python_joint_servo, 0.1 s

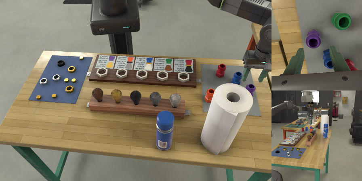R joints -48 82 12 0 86 60, 627 536 872, 0 0 -100, -20 -98 0, 50. Torso joints 482. Camera 1212 88 1566, -64 -1 -77, 6 100 -6
arm.servo_j([-0.840, 1.434, 0.202, 0.000, 1.505, 1.046])
arm.gripper.move(0.050)
torso.move(0.482)

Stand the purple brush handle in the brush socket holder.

arm.servo_j([-0.840, 1.453, 0.176, 0.000, 1.511, 1.045])
